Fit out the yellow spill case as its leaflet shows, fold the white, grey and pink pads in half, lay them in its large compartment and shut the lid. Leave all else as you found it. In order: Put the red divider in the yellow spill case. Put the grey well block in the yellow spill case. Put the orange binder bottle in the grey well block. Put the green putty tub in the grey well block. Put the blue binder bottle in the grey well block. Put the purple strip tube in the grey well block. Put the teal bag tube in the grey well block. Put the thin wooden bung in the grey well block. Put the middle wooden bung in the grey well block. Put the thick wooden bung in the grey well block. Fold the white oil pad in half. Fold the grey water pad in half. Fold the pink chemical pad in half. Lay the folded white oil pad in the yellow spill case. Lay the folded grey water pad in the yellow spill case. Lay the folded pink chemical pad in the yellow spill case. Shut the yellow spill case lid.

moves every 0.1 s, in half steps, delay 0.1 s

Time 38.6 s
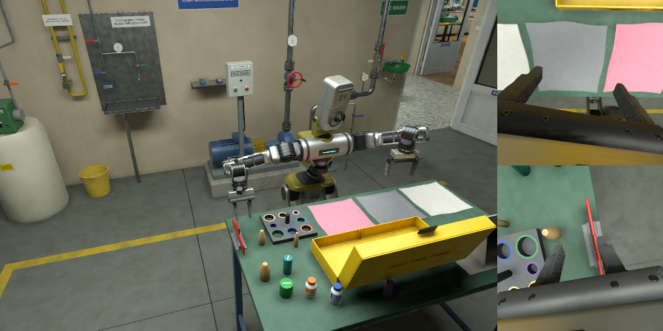C530 R492731528511591460403500474051e476712614 L677704570500600500400500495110e720675622

R473528497e504516507
R480520497
hold
hold
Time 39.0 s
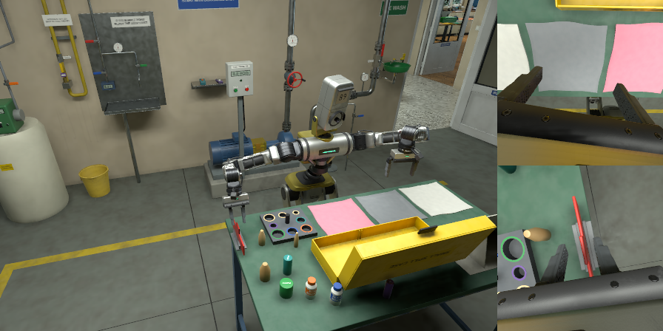C530 R487737527511591459403501475040e476715616 L677704570500600500400500495110e720674622

R500500500
hold
R500502500500500500497
R500510500
R500520500500500500496
R499532498
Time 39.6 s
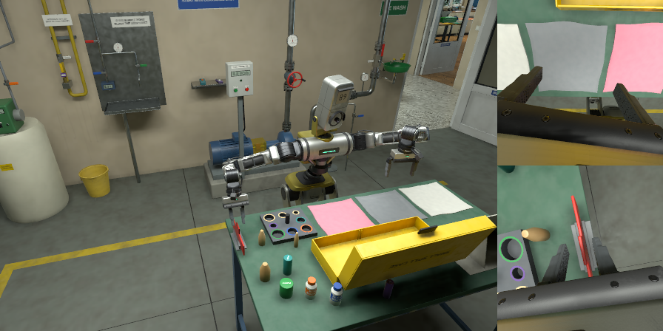C530 R487738527511591459403500475037e476715616 L678704570500600500400500495110e720674622

R499540498500500500496
R500544500e503514510
R500542500e503516510
R500534500498498501500
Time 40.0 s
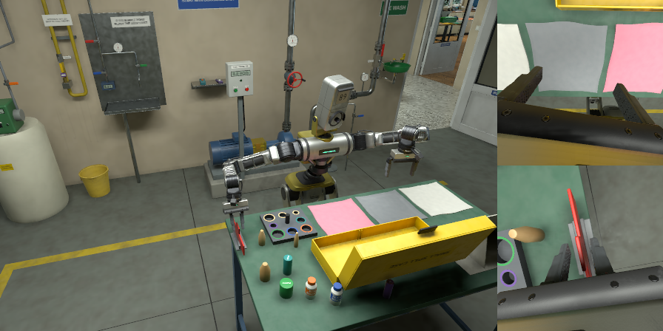C530 R486746527511591459403500475031e477717618 L678704570500600500400500495110e720674622

R500524500
R500512500
hold
hold
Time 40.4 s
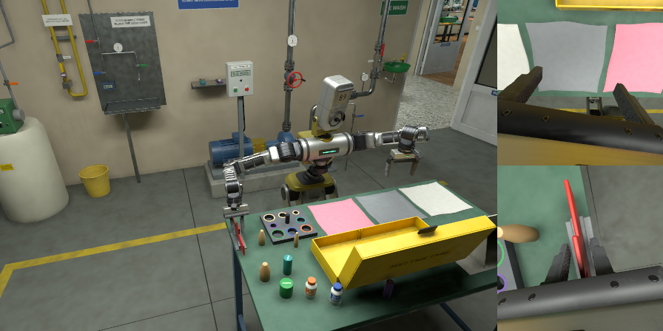C530 R487751527511590459403500474031e477718620 L677704570500600500400500495110e720675622

R500498500500500500469
hold
hold
hold
